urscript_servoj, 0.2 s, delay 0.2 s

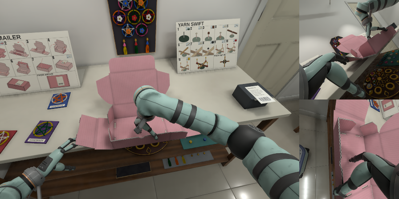R joints 69 20 -54 90 91 -117 61, 467 7 819, -24 -40 -89, 61 65 -46, 81, tips 14 -8 103, 18 88 105, 2 101 102. L joints -19 35 5 124 92 -29 -30, 390 273 799, 48 -44 -76, -77 22 -61, 81, tips 13 10 103, 18 -89 104, 3 -91 105. Torso joints 197. Base. Head 0 35. Camera 173 2 1318, 70 0 -72, 0 -100 0
servoj([1.2009, 0.3533, -0.9467, 1.5714, 1.5867, -2.0429, 1.0566]) # right
rq_move(0) # right
set_thumb([0.014, -0.008, 0.103]) # right
set_index([0.018, 0.088, 0.105]) # right
set_middle([0.002, 0.101, 0.102]) # right
servoj([-0.3238, 0.6190, 0.0872, 2.1594, 1.6057, -0.5101, -0.5299]) # left
rq_move(0) # left
set_thumb([0.013, 0.010, 0.103]) # left
set_index([0.018, -0.089, 0.104]) # left
set_middle([0.003, -0.091, 0.105]) # left
set_torso([0.197])
set_base([0.000, 0.000, 0.0000])
set_head([-0.0016, 0.6158])

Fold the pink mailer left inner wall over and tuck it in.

servoj([1.2028, 0.3428, -0.9600, 1.5311, 1.6209, -2.0593, 1.0422]) # right
rq_move(35) # right
set_thumb([0.012, -0.005, 0.103]) # right
set_index([0.018, 0.090, 0.104]) # right
set_middle([0.007, 0.080, 0.108]) # right
servoj([-0.2028, 0.8102, 0.0732, 2.1336, 1.7109, -0.6065, -0.1258]) # left
set_index([0.018, -0.090, 0.104]) # left
set_middle([0.004, -0.090, 0.105]) # left
set_base([0.000, 0.000, -0.0003])
